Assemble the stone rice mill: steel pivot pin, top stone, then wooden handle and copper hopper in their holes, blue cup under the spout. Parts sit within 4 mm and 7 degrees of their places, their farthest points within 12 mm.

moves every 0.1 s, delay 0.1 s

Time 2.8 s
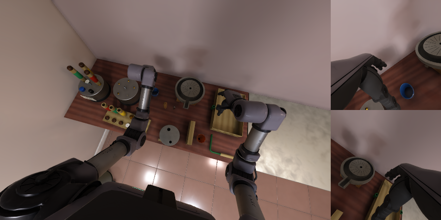C572 R576637302500600500527500596096t515488623i526605624m505606625r484606622l460602603e583639217 L479658356500600500473500404096t515512623i526395624m505394625r484394622l460398603e464639259

hold
B501497500
B502489500
B504479500
B506468500
B509458500
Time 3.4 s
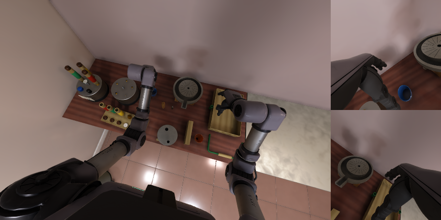C572 R578640305500600500526500597096t515488623i526605624m505606625r484606622l460602603e587642219 L481660357500600500474500403096t515512623i526395624m505394625r484394622l460398603e467641260

B511449500
B512442500
B512438500
B513436500
B514434500
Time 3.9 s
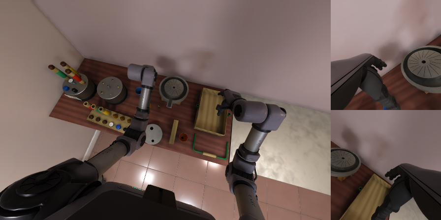C572 R580641300500600500526500597096t515488623i526605624m505606625r484606622l460602603e588643215 L483662353500600500474500403096t515512623i526395624m505394625r484394622l460398603e468642256

B514433500
B513435499
B512440499
B511446500
B510452500
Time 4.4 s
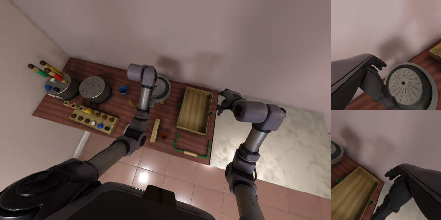C572 R578642304500600500525500597096t515488623i526605624m505606625r484606622l460602603e586644219 L480663356500600500475500403096t515512623i526395624m505394625r484394622l460398603e467644259

B508460500
B506471500
B504482500
B502493500
hold
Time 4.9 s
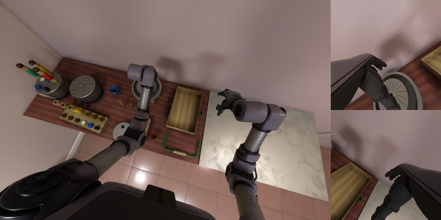C572 R573640303500600500526500597096t515488623i526605624m505606625r484606622l460602603e580642217 L475660355500600500475500403096t515512623i526395624m505394625r484394622l460398603e461641258

hold
hold
hold
hold
L496502496t500499500i500501500m500501500r500501500l500501501
L490504490t500496501i500504501m500505500r500505500l501503502
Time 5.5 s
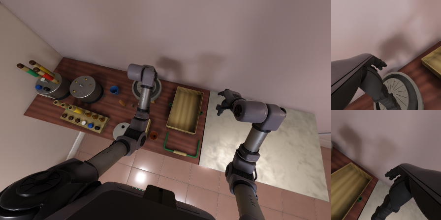C572 R572640303500600500526500597096t515488623i526605624m505606625r484606622l460602603e580642217 L475660355500600500475500403096t515512623i526395624m505394625r484394622l460398603e460642258

L480509480t500492501i499507501m500508500r501508500l501506503
L471514472t500490501i499509501m500510500r501510500l502507504
L463518468t500489500i499510500m500511500r501510500l502508503
L459520469t500490500i499510500m500511500r501510500l502508503
L455522471t500490500i499510500m500511500r501511500l502508502
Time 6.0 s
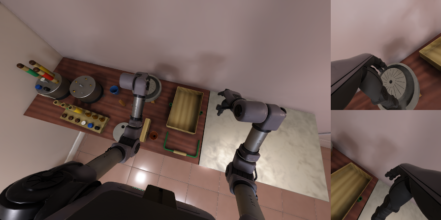C572 R572640303500600500526500597096t515488623i526605624m505606625r484606622l460602603e581642217 L461667343500600500475500403076t515499624i525408626m505407625r485407622l463408608e445650244

L455523476t500489500i499510500m500511500r501511500l502509501
L456528480t500489500i499510500m500511500r501511500l502510500
L458534483t500489500i499510500m500511500r501511500l502509500
L465541488t500490500i499511500m500507500r501510500l502509500
L471546493t500496500i499505500m500505500r500505500l501505500
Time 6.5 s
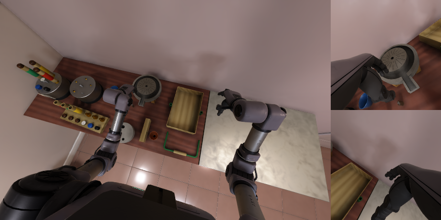C572 R572640303500600500526500597096t515488623i526605624m505606625r484606622l460602603e581642217 L438682331500600500474500403043t515483624i523424626m505425625r487424622l466423610e417651229

L479549496t500498500i500504500m500504500r500503500l501504500
L487547498t500501500i500502500m500501500
L495536500t500495499i500505499m500501500
L498525500t500499500i500501500m500501500
L499513501t500499500m500501500
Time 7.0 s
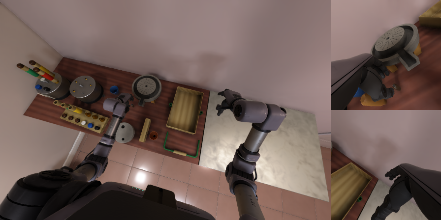C572 R572640303500600500526500597096t515488623i526605624m505606625r484606622l460602603e580642217 L430705330500600500474500403032t515477624i522431625m505429625r487429622l467429610e414650227

L500507500t500500501
Lt500499500i500499500
L500501500
hold
hold
L500506500
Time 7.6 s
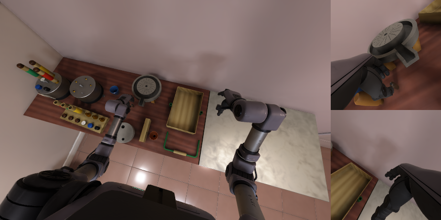C572 R572640303500600500526500597096t515488623i526605624m505606625r484606622l460602603e580642217 L429708330500600500475500403032t515477624i523430626m505429625r487429622l467429610e415650227

L500512500
L501518500
L501520501
L500516500
L500509500
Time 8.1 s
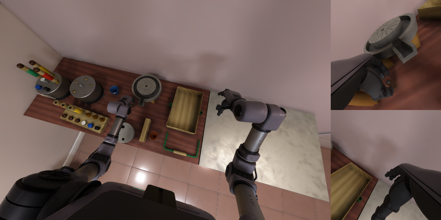C572 R572640303500600500526500597096t515488623i526605624m505606625r484606622l460602603e580642217 L430715330500600500474500403032t515477624i523430626m505429625r487429622l467429610e418651228

hold
hold
hold
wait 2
Lt500499500i500503500m500502500r500502500l500501500
Lt500495500i499506500m500505500r500505500l501505500
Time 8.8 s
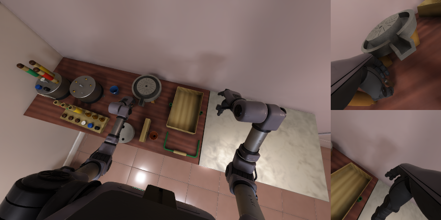C572 R572640303500600500526500597096t515488623i526605624m505606625r484606622l460602603e580642217 L430717330500600500475500403031t515477624i523430626m505430625r487429622l467429610e418651228

Lm500505500r500505500
Lt500496500i499506500m500505500r500505500l501505500
Lt500496500i499506500m500505500r500505500l501506500
Lt500496500i499506500m500505500r500505500l501506500
Lt500496500i499507500m500505500r500505500l501506500
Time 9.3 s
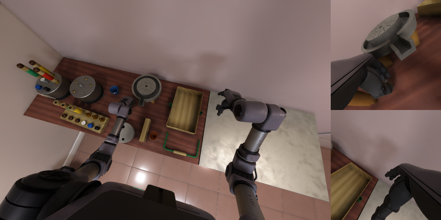C572 R572640303500600500526500597096t515488623i526605624m505606625r484606622l460602603e580642217 L430717330500600500475500403016t515470624i522440626m505438625r488438622l469438610e418651228

Lt500496500i499507500m500505500r500505500l501506500
Lt499496500i499507499m500505500r500505500l501506500
Lt500501500i500501499m500505500r500505500l501506500
Lt500498500i500503499m500501500r501506500l501505500
Lt502486496i499508497m500502498r501507500l501505500
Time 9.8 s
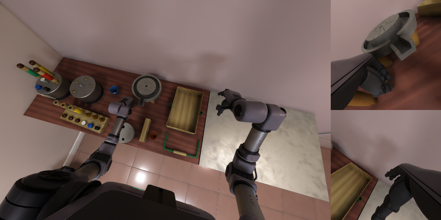C572 R572640303500600500526500597096t515488623i526605624m505606625r484606622l460602603e580642217 L430717330500600500475500403010t515470625i521445626m505444626r489446622l471447610e418651228

Lt502477492i499513495m500504497
Lt502478492i499513495m500505497
Li499513495m500507497
Lt503480493i499514495m500509496r500501500
Lt504480493
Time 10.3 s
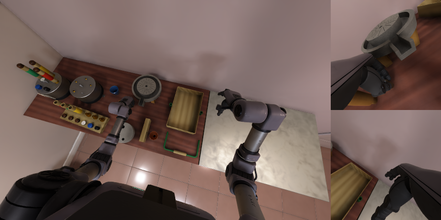C572 R572640303500600500526500597096t515488623i526605624m505606625r484606622l460602603e580642217 L430717330500600500475500403006t514465624i521446626m505442626r489451622l471450610e418651228

Lt504479492
hold
L500499500t504478491i499514494
L500494500t504477491m500509496
L500486500i499515494
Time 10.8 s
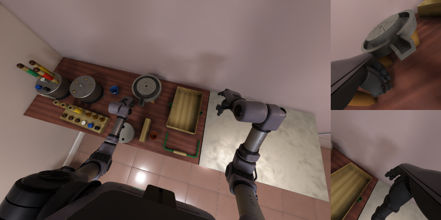C572 R572640303500600500526500597096t515488623i526605624m505606625r484606622l460602603e580642217 L430717330500600500475500403006t514465624i521446626m505442626r489451622l471450610e418651228

L501472502501497500500t505477491
L502459503501495500500t505476490i499515493m500510495
L506452506501493500500t505474489i499517493
L509449510501492501500
L516449516501492501500m500511495
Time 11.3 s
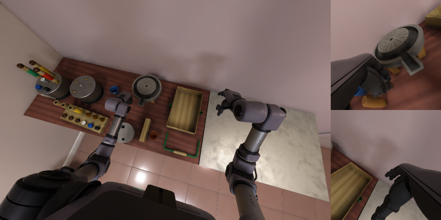C572 R572640303500600500526500597096t515488623i526605624m505606625r484606622l460602603e580642217 L432695332499600502484502401006t515465624i521446626m505442626r489451622l471450610e417651228

L521454522501493500500i499517492
L527462528501492500500
L532468533501492501500
L536480536501492501500
L537489538501492501500
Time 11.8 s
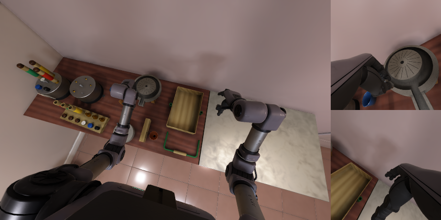C572 R572640303500600500526500597096t515488623i526605624m505606625r484606622l460602603e580642217 L444677346498600503497503400005t515465624i521447626m505442626r489451622l471450610e433651240

L536500536501493500500
L532507532501494500500
L522512523501496501500
L513512513501497501500
L505510505
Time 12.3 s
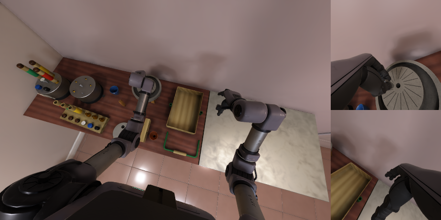C572 R572640303500600500526500597096t515488623i526605624m505606625r484606622l460602603e580642217 L460679362497600504509504400005t515465624i521447626m505442626r489451622l471450610e454644256

L502507502
hold
hold
hold
hold
L500506500502500498500
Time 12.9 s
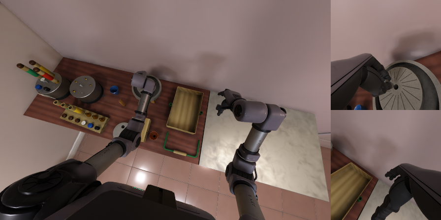C572 R572640303500600500526500597096t515488623i526605624m505606625r484606622l460602603e580642217 L461681363497600505509505401005t515465624i521447626m505442626r489451622l471450610e454644257

L500511500503500496500
L499511499502500497500
L500507501
L500506501
L500506500
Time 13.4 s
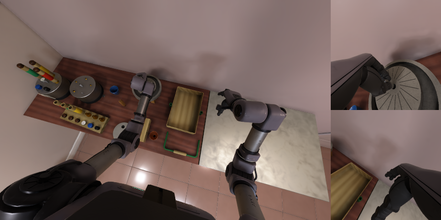C572 R572640303500600500526500597096t515488623i526605624m505606625r484606622l460602603e580642217 L461685363501600507509507401005t515465624i521447626m505442626r489451622l471450610e453645255

L500506499
L500506498
L500507498
L500508496
L500508496
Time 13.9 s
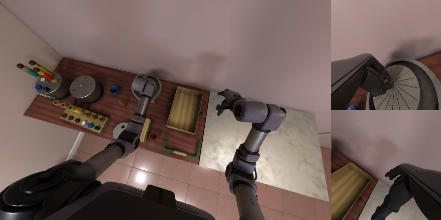C572 R572640303500600500526500597096t515488623i526605624m505606625r484606622l460602603e580642217 L461688363501600508509508401005t515465624i521447626m505442625r489451622l471450610e452645254

L499508496
hold
hold
L499504498t503487496i499508497m500506498
L500499500t500501500i500501500m500501500
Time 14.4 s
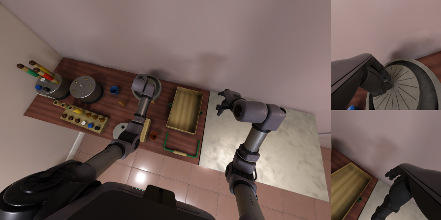C572 R572640303500600500526500597096t515488623i526605624m505606625r484606622l460602603e580642217 L461688362501600508509508401005t515465624i521446626m505442625r489451622l471450610e452645254

L500499501i500499500m500499500r500499500l500499500
hold
Lt500499499i500499499m500499499r500498500l500498500
Lt500500499i500499500r500498500l500498500
Lt500504500i501495500m500495500r500495500l499496500
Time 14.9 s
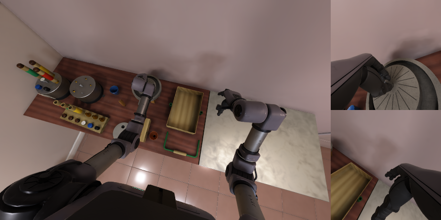C572 R572640303500600500526500597096t515488623i526605624m505606625r484606622l460602603e580642217 L461688363501600507509507401010t514468624i521445626m505440625r489450622l471449610e452645255

Lt501507500i501488500m500492500r499490500l499493500
Li501489499m500494500r499486501l498489500
L500499500t500502501i501494500m500498500r499490500l497488500
L500495500t500499501i500499500m500501500r499494500
L499490499i500501500
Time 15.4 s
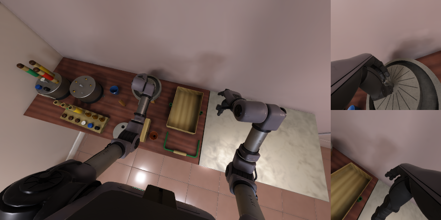C572 R572640303500600500526500597096t515488623i526605624m505606625r484606622l460602603e580642217 L461687363500600507509507401026t515474624i522433625m505433625r488436622l468435610e452645255

L499486500
L500485500
L500487500
L500493500
L500497500
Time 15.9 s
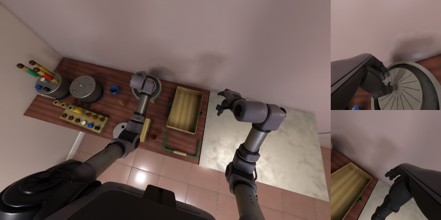C572 R572640303500600500526500597096t515488623i526605624m505606625r484606622l460602603e580642217 L461681363501600508509507401023t515473625i522434625m505434625r488434622l468433610e453645255

hold
hold
hold
Lt500495500i500503500m500504500r500505500l501504500
Lt500493500i500505500m500505500r501506500l501506500
Lm500505500r501506499l501506500
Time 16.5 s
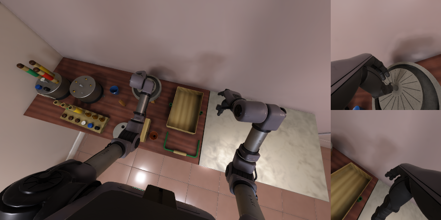C572 R572640303500600500526500597096t515488623i526605624m505606625r484606622l460602603e580642217 L461680363501600507509507401017t515469625i522437625m505438625r488438622l468436610e453645255

Lt500494500i500505500m500505500r501506499l501506500
Lt500494500i500505500m500505500r501506500l501506500
Lt500494500i500505500m500505500l501506500
Lt500494500i499505500m500505500r500505500l501506500
Lt500495500i499505500m500505500r500504500
